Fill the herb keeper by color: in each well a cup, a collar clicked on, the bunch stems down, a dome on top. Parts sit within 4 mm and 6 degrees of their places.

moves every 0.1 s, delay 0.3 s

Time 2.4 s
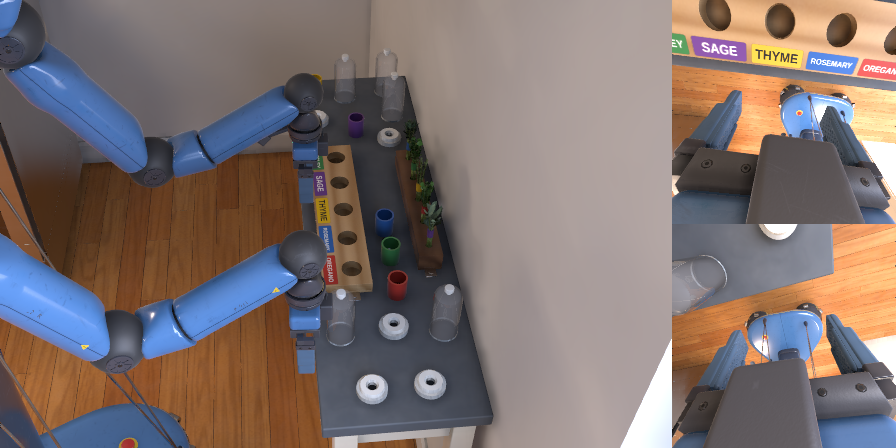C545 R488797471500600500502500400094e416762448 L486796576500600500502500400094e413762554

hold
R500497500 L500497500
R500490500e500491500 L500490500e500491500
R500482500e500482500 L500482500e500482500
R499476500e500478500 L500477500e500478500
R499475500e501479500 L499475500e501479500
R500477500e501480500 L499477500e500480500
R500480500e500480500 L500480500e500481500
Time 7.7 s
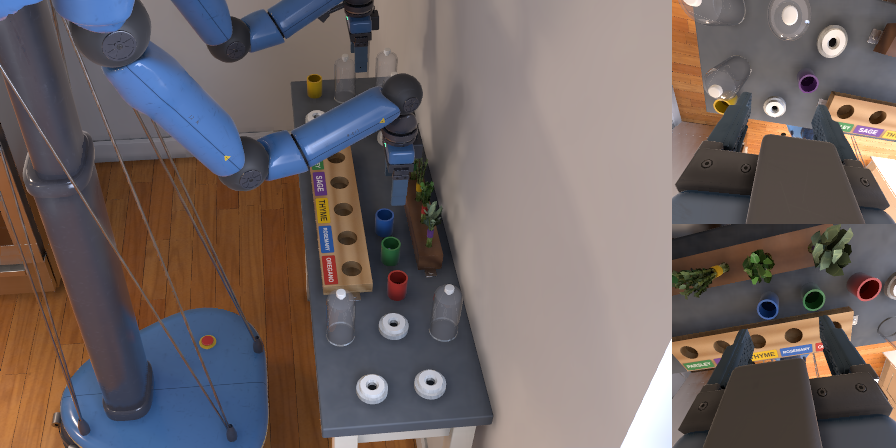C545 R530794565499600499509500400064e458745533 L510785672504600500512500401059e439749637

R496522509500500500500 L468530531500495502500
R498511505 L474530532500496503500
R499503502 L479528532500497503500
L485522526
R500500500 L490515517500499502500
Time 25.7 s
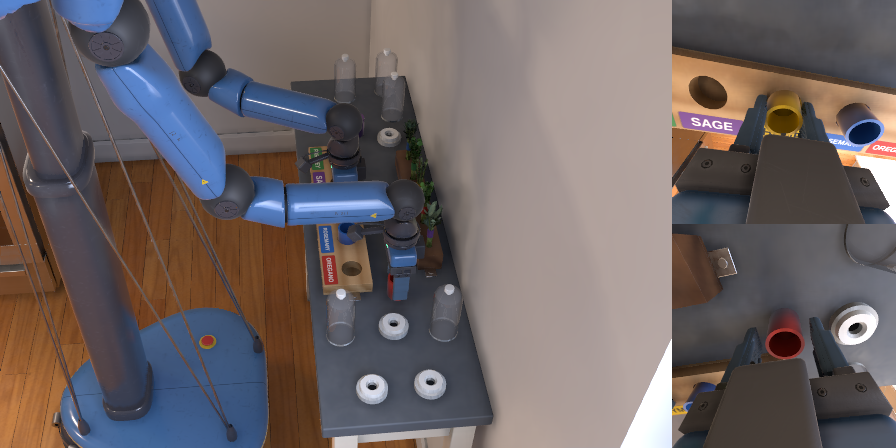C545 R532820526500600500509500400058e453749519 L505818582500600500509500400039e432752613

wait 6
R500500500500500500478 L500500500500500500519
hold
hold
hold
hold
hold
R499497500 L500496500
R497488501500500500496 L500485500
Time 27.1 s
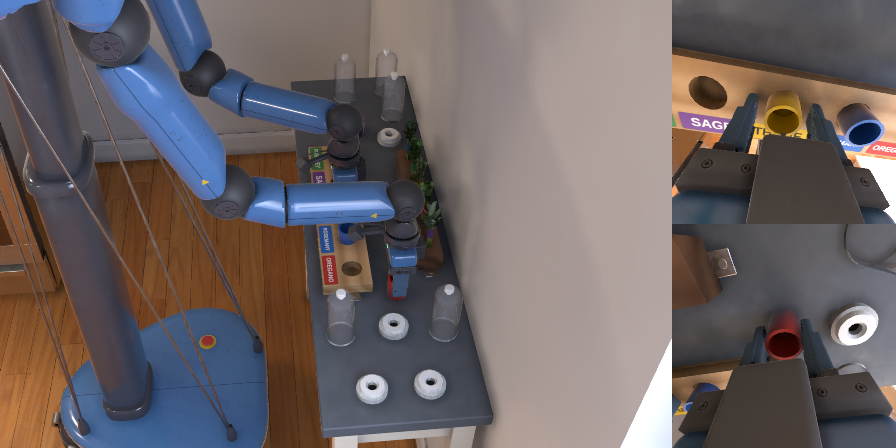C545 R532820526500600500509500400039e453749519 L505818582500600500509500400058e432752613

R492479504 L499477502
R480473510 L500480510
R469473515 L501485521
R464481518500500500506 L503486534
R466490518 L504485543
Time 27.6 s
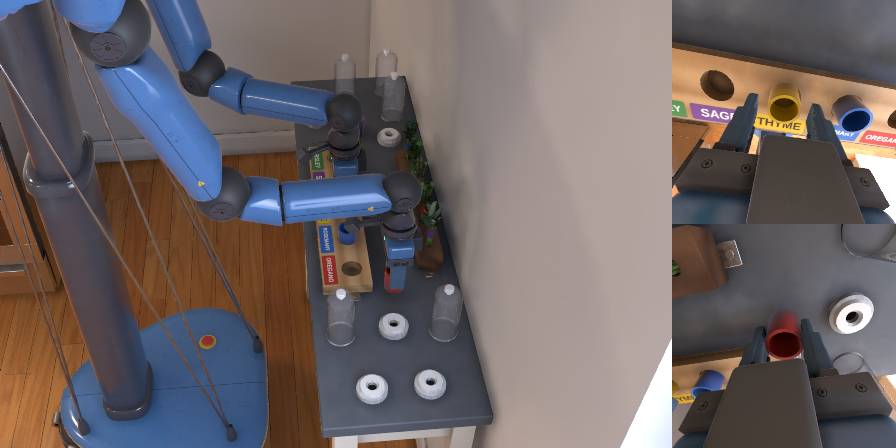C545 R526810529500600500509500400039e448751519 L506810585500600500509500400058e431752614

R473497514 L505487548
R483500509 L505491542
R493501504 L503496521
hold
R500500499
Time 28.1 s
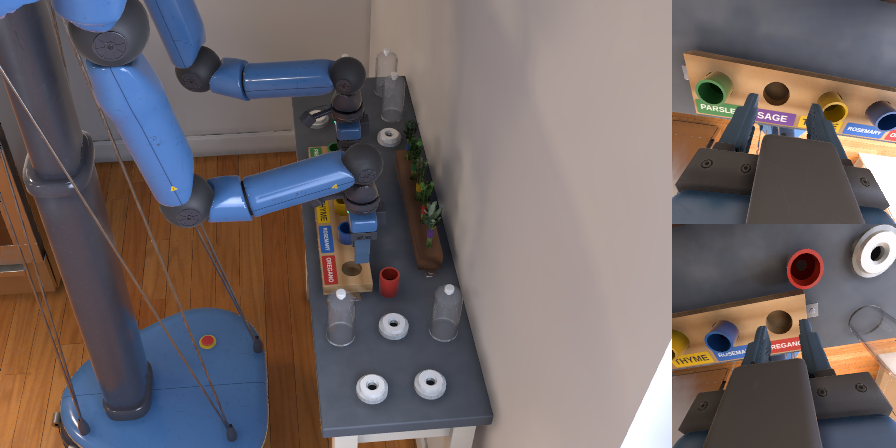C545 R512806536501600500509499400035e434754519 L508804606500600500509500400058e429753619

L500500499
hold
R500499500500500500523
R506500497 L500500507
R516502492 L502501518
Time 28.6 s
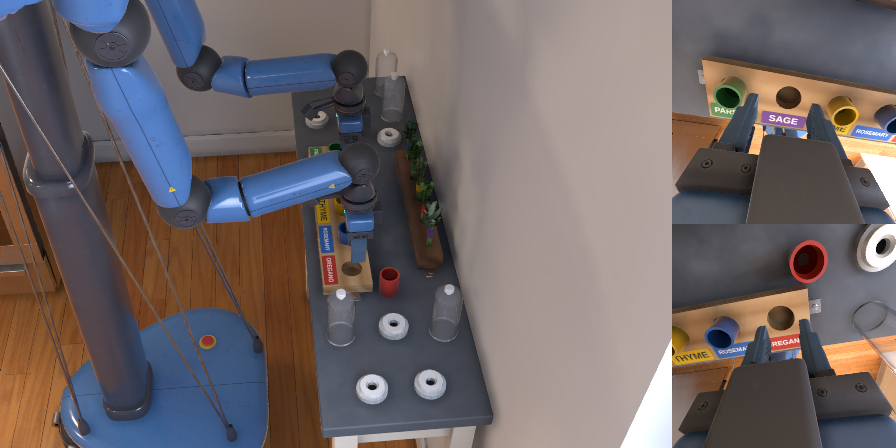C545 R512806536500600500509500400035e434754519 L508804607500600500509500400058e429753619

R526503488 L504503530
R531504486 L505503539
R528505487 L505503545
R522505490 L505504547
R513503494 L504504547
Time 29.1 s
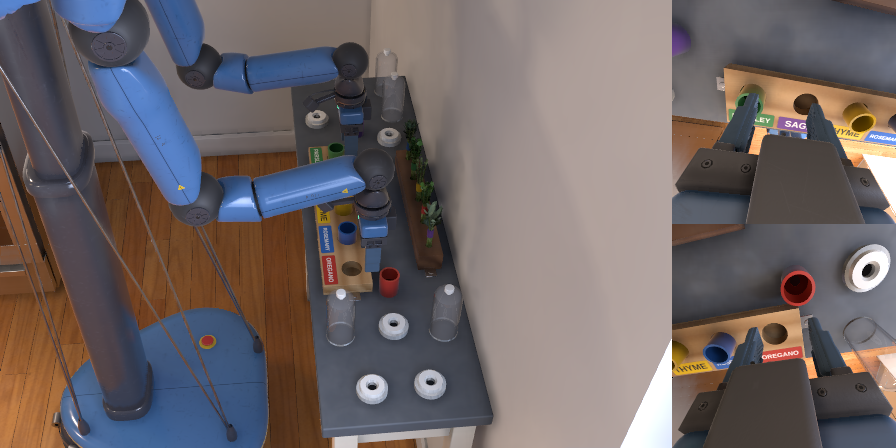C545 R522808531500600500509500400058e443752519 L509804619500600500509500400058e430753622

L504504547
L505504545
L504505540
L504506532
L503505523
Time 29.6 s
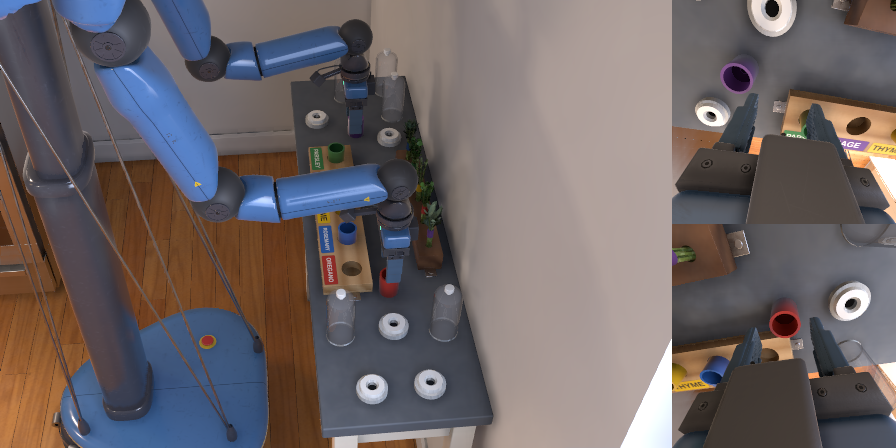C545 R528809528500600500509500400058e449750519 L512807645500600500509500400058e434752628

L502503513
L500501505
hold
hold
hold
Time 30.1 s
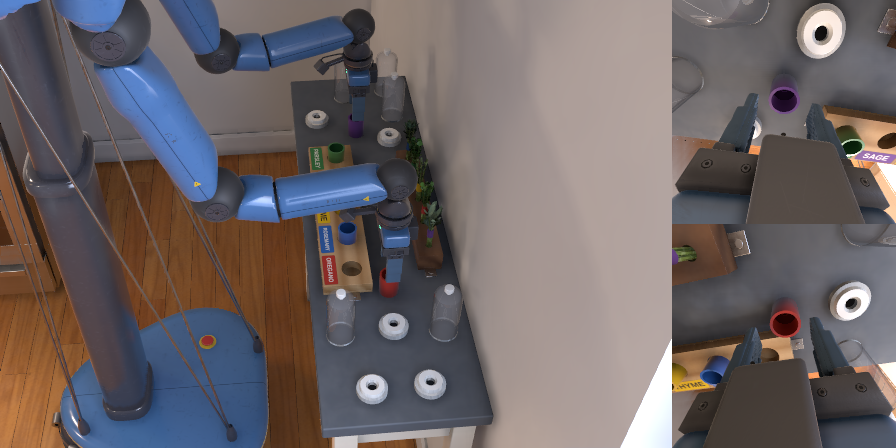C545 R528809529500600500509500400058e449750519 L514809656500600500509500400058e437751632

hold
R500511499
R500523499
R500524499
R500519500
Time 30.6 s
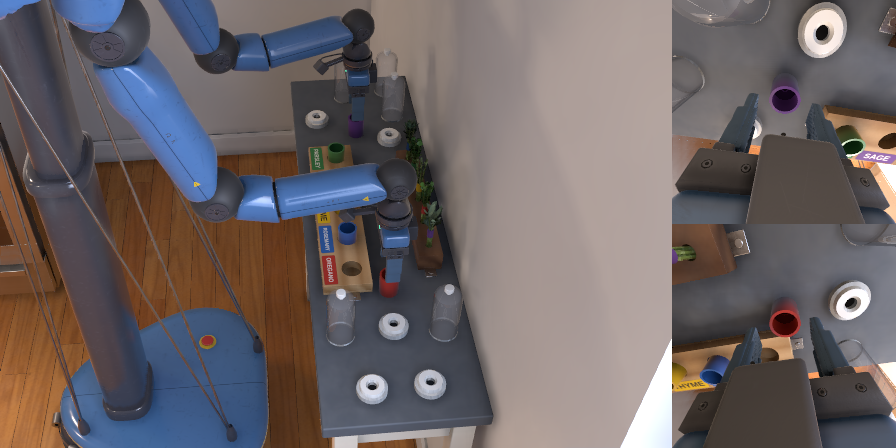C545 R528811528500600500509500400058e449750519 L514809656500600500509500400058e437751632

R500510500
R500503500
hold
R500499500500500500477
hold
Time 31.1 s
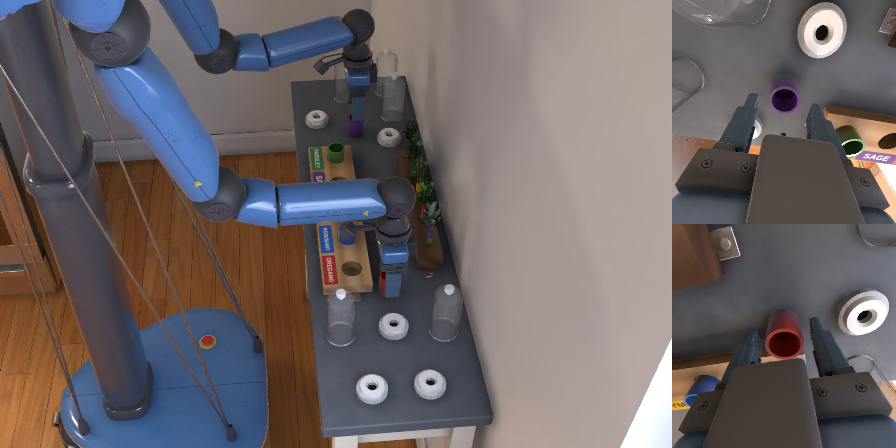C545 R528820528500600500509500400058e449750519 L514809656500600500509500400058e437751631

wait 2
R499500500
hold
R499498500
R499489500500500499500
R498479502
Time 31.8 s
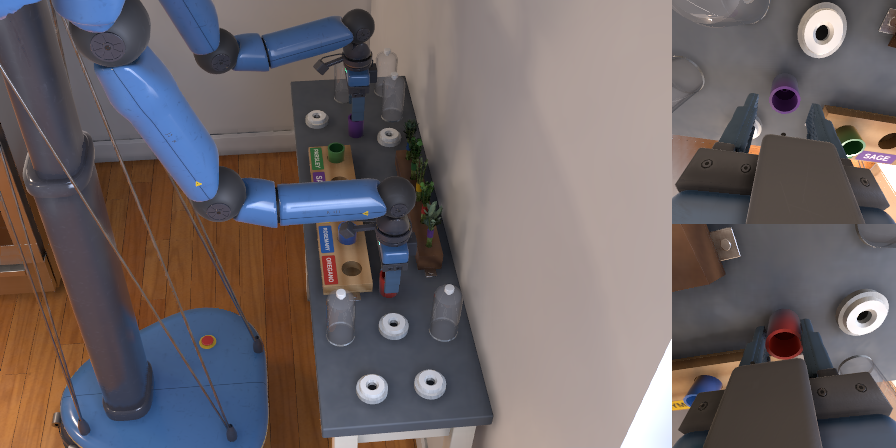C545 R528820528500600500509500400038e449750519 L514809656500600500509500400058e437751632

R491473506500500498500
R481472511
R472480514
R467489516500500502500
R472497513500501503500
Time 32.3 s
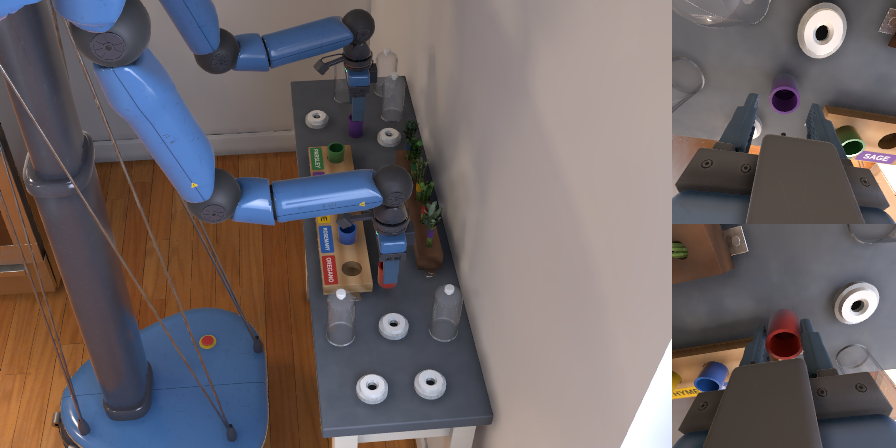C545 R525810530503600500509500400038e443752519 L514809656500600500509500400058e437751632

R481501509
R490501504
R497500501
hold
hold
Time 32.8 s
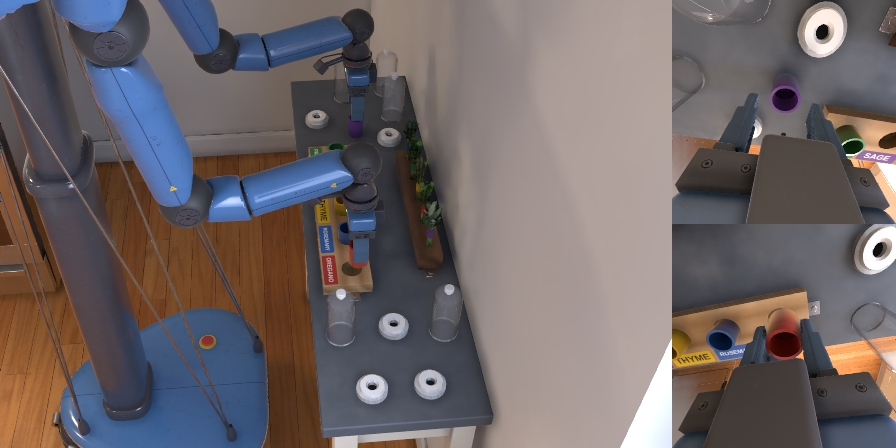C545 R511806537501600499508499400038e433754519 L514809656500600500509500400058e437751632

R498504501 L500511499
R495508502 L500523499
R495510502 L501524499
R497511502 L501519500
R499513501 L500510500
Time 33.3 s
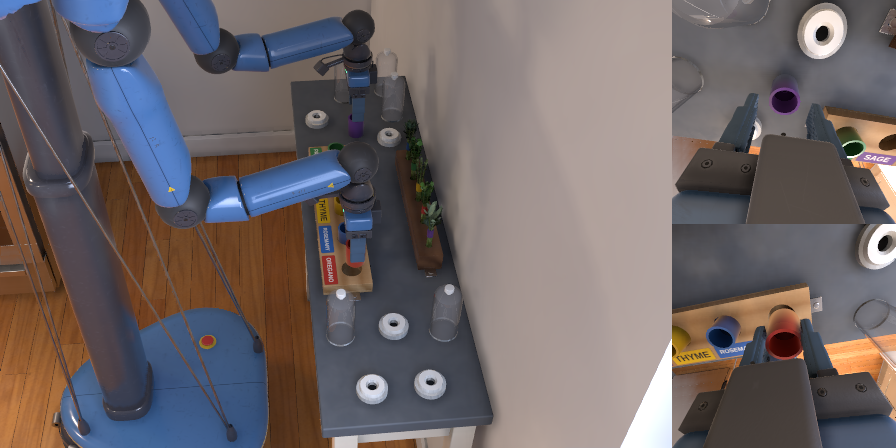C545 R511808537500600500508500400038e432754518 L514813656500600500509500400058e438751632

R499513500 L500503500
R500511500
R500510500
R500509500
R500507500
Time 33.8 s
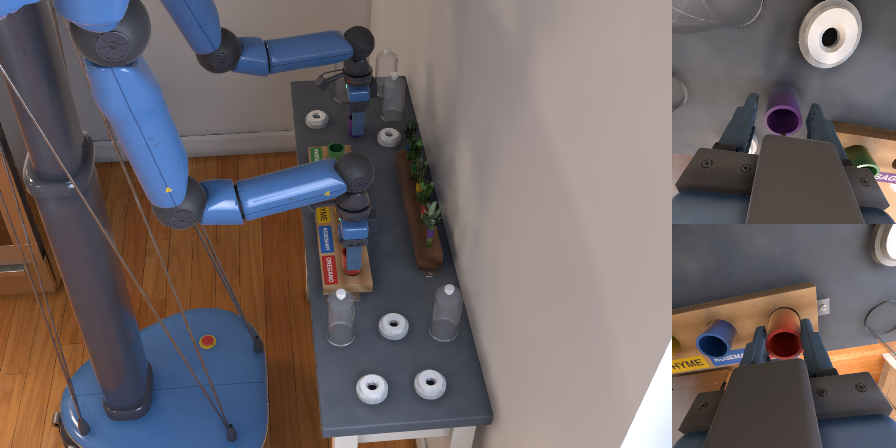C545 R509815538500600500508500400038e432754518 L514820656500600500509500400058e438750632

R500504500
hold
hold
R500500500
hold
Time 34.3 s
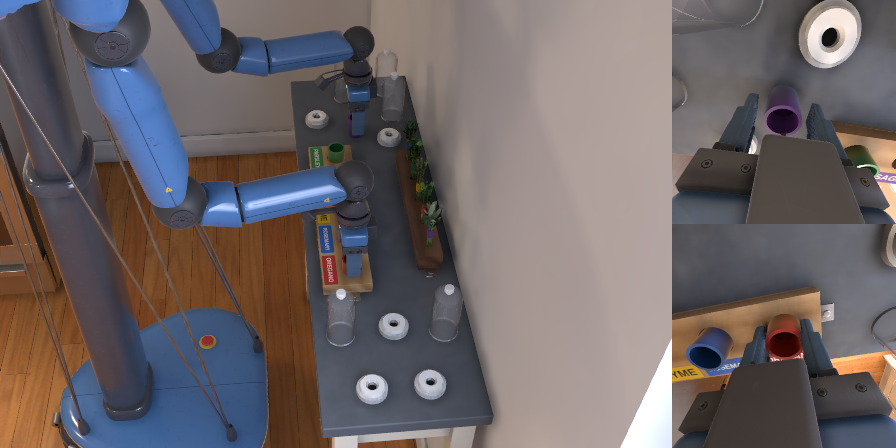C545 R509818538500600500508500400038e432754518 L514820656500600500509500400058e438750632

hold
hold
R500500500500500500520 L500499500500500500477
hold
L500500500
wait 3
R500495500 L499496499
R500483500 L499487498
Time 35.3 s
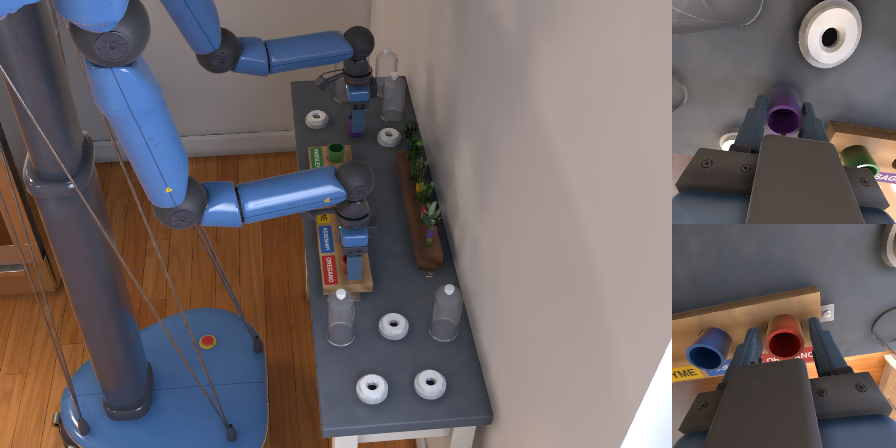C545 R509818538500600500508500400058e432754518 L514820656500600500509500400039e438750632

R500475497500500500508 L499478492
R503476489 L496473480
R507481478 L493473468
R512486465 L492476460
R515490457 L492481456
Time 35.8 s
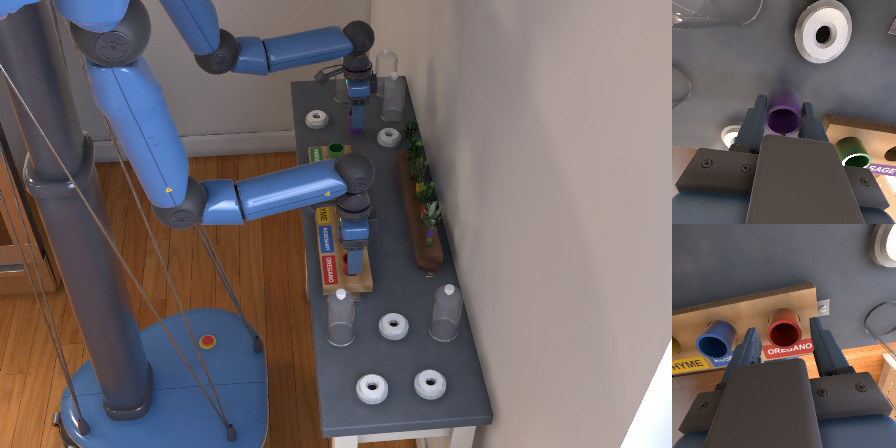C545 R510811537500600500508500400059e432754518 L514813653501600500509500400039e436751630

R515495454 L492486454
R512500453 L492491453
R509503452 L491497453
R506507452500499500500 L491503455
R503509452 L492507460
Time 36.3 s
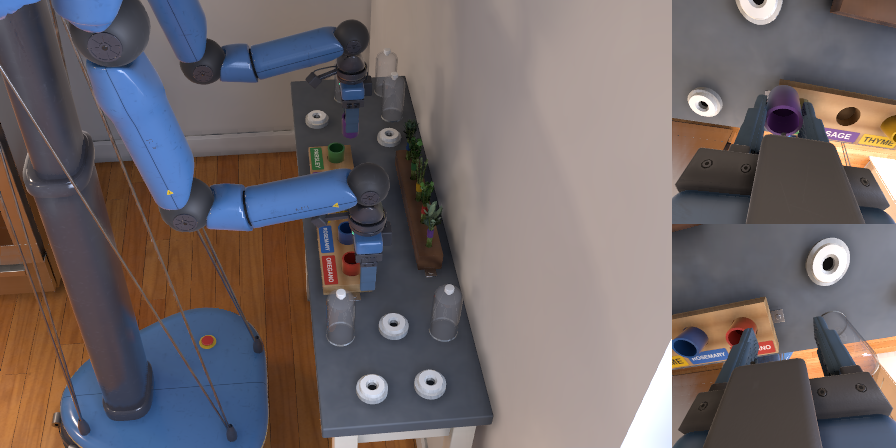C545 R517805515500600500508500400066e438754515 L509802630501600501509501400039e429753623

R500511452 L493509467
R499512452 L495509476
R498511454 L497507485
R498510459 L499503493
R498509465
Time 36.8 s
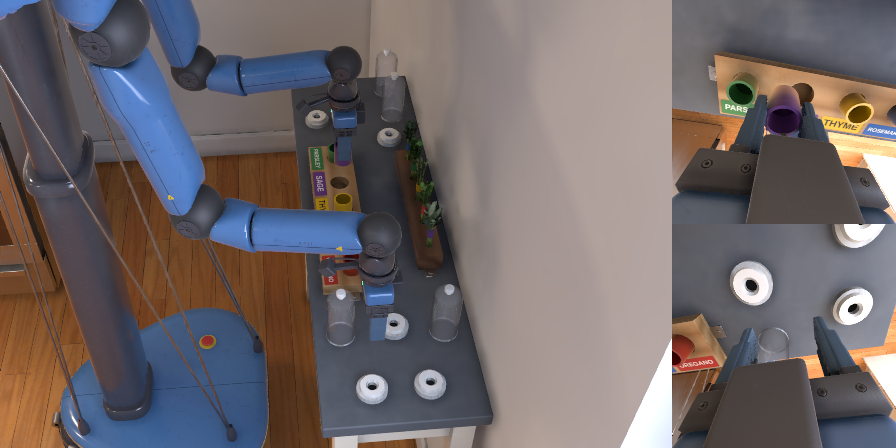C545 R519810488500600501509501400066e442752508 L505805608500600501509501400039e426754620

R498507473
R499504483
R499502493
hold
hold
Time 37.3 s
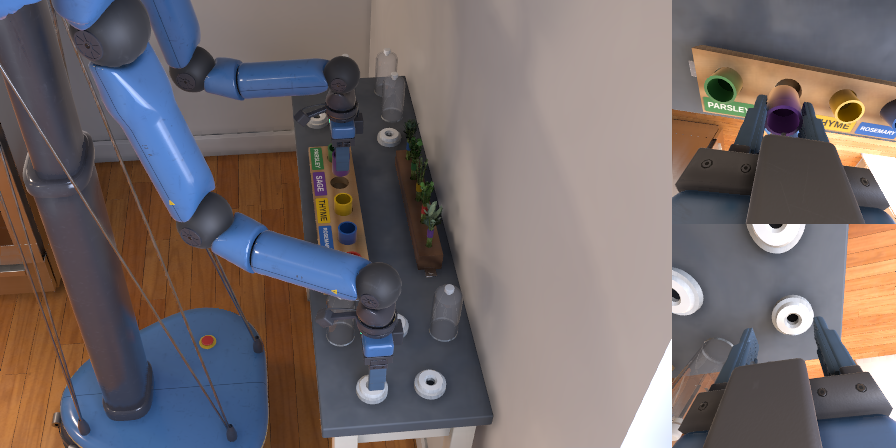C545 R518815469500600501509501400066e446750502 L504806605500600500509500400039e426754620

hold
hold
R500509500 L499504498
R500518501 L498508496
R500519501 L498510495
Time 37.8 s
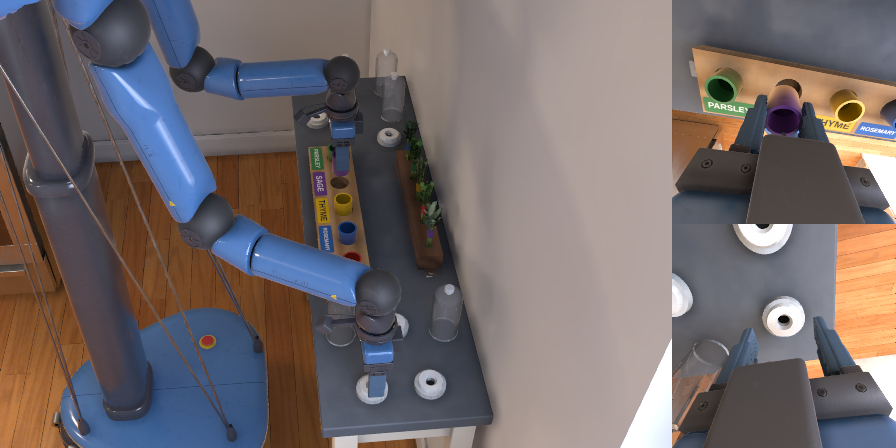C545 R518815468500600500509500400066e446750502 L504806605500600500509500400039e426754620

R500515500 L498511497
R500508500 L499513499
L499512500
L500511500
L500510500
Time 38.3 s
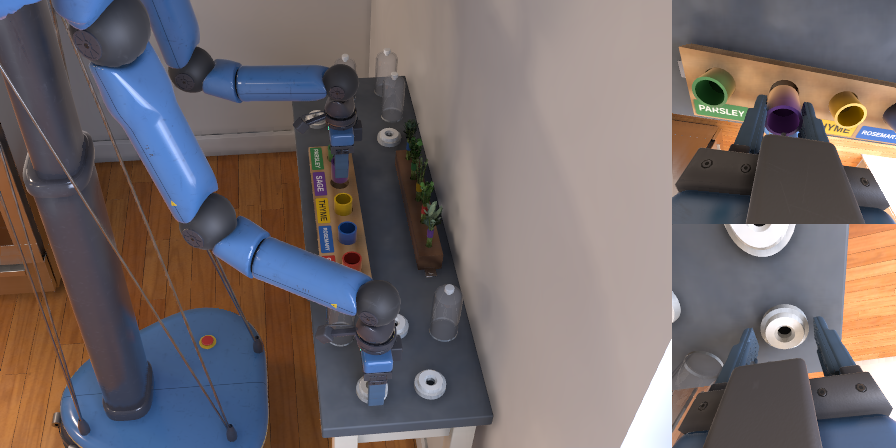C545 R518823468500600500509500400066e447750502 L504812604500600500509500400039e425754619

L500509500
L500508500
hold
L500501500
hold
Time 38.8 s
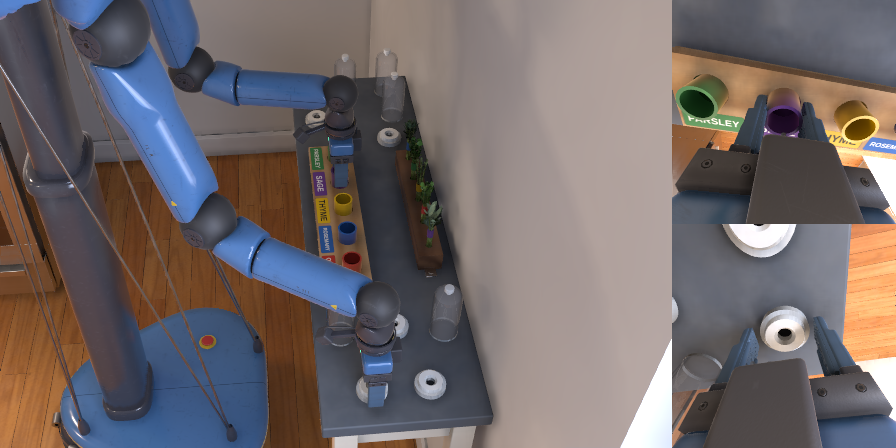C545 R518823468500600500509500400066e447750502 L504818603500600500509500400039e425754619

hold
R500500500500500500472 L499500500500499500519
hold
R500500500 L500500500
hold
hold
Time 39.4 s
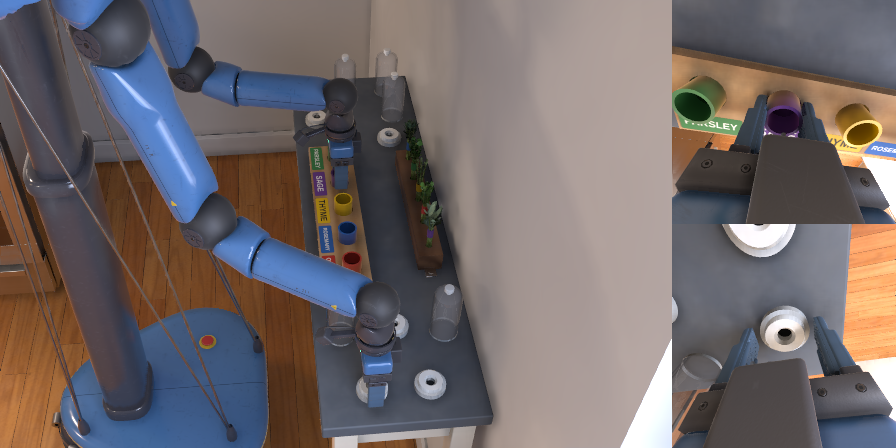C545 R518823468500600500509500400066e447750502 L503818603500600500510500400039e425754619

hold
R500497502 L500492500
R501491506 L500479500
R502487516500500500490 L503473505500500500508
R503484529 L509475514
